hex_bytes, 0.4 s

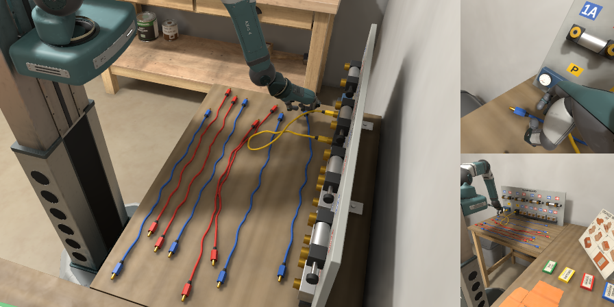R 235 837 1029, 14 95 27, 98 -10 -16, 12, tips 17 28 107, 18 66 108, 6 44 74. Base. Camera 874, 0 71 71, 100 0 0

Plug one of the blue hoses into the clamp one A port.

8168B49537CC7446B5DF6800800800800800800800800800800800800
